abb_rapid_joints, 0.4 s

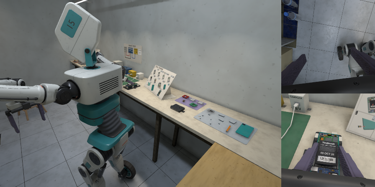R joints 107 11 132 97 123 -15 -41, 273 -735 860, -27 -78 -57, -95 32 0, 57. L joints -5 112 4 138 104 -73 48, 288 326 915, 0 0 -100, 0 -100 0, 128. Torso joints 318. Base. Camera -609 575 1446, 45 -79 -42, -86 -50 2
T_ROB_R: MoveAbsJ [106.6,11.4,131.7,96.8,123.3,-14.7,-40.6], vmax, fine, tool0;
T_ROB_R: g_MoveTo 57.3;
T_ROB_L: MoveAbsJ [-5.1,112.3,3.9,138.4,104.0,-72.5,48.0], vmax, fine, tool0;
T_ROB_L: g_MoveTo 128.0;
Set_torso [318.0];
Set_base [0.0,0.0,0.0];

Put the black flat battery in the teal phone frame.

T_ROB_R: MoveAbsJ [104.4,11.2,131.9,96.2,123.4,-14.0,-39.0], vmax, fine, tool0;
T_ROB_R: g_MoveTo 54.8;
Set_base [-0.2,0.1,0.0];
